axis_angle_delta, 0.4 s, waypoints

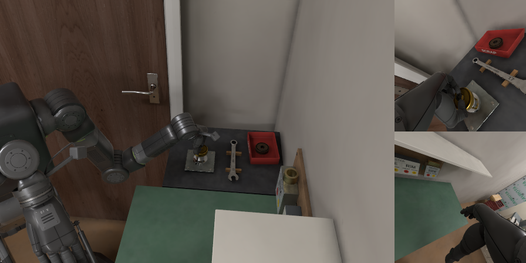R 428 83 377, 0 0 -100, 100 0 0, 96, tips 15 -12 123, 21 106 124, 4 106 125, -13 107 122, -28 104 102. L 92 643 74, 1 0 -100, 55 -83 0, 6, tips 18 -31 105, 19 -61 107, 6 -44 72, -10 -40 64, -21 -39 58. Base. Camera 884 71 1059, -60 42 -68, 57 82 0

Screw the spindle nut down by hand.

right position: -0.1 0.0 0.1
left position: 0.0 0.1 -0.1; rotation: 0.00 0.00 -1.00 49.0; gripper: 0.0; thumb: 0.0 -0.5 -0.2; index: 0.0 0.6 -0.2; middle: 0.0 0.0 -0.4; ring: 0.0 0.0 -0.5; little: 0.0 -0.1 -0.4
base: 0.0 0.0 0.0
